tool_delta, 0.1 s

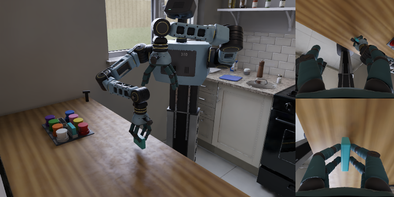R -37 574 982, -1 100 0, -82 -1 -57, 16, tips 19 -14 131, 19 19 131, -19 17 131, -19 -15 131. L 48 271 889, 0 100 0, -93 0 37, 112, tips 19 66 131, 19 -66 131, -19 -66 131, -19 66 131. Base. Camera 648, 0 35 94, 100 0 0

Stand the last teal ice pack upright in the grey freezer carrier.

R462517465500500499485t500515493i500476489m500477489r500520490 L500500500500500500500 B500500500
